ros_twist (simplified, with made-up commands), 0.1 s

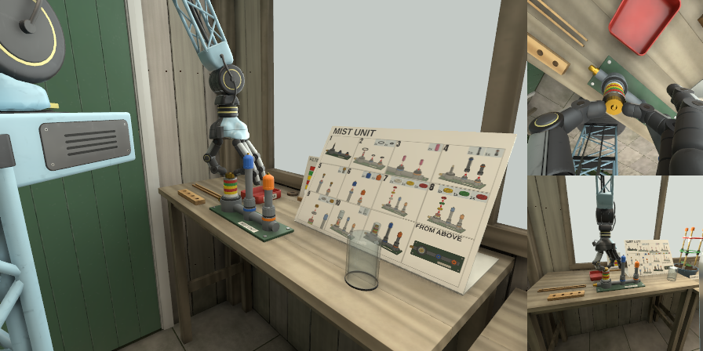R 565 -121 120, 0 0 -100, -1 -100 0, 23, tips 0 -26 157, 30 95 176, 0 21 160, -30 95 176. Camera -216 -461 312, 93 28 -23, 28 -96 -1

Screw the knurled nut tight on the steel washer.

twist: {linear: {x: 0.000, y: 0.004, z: -0.001}, angular: {x: 0.00, y: -0.01, z: 1.06}}
gripper: {position: 0.025}
thumb: {thumb_x: 0.000, thumb_y: 0.000, thumb_z: 0.000}
index: {index_x: 0.000, index_y: 0.000, index_z: 0.000}
middle: {middle_x: 0.000, middle_y: 0.000, middle_z: 0.000}
ring: {ring_x: 0.000, ring_y: 0.000, ring_z: 0.000}
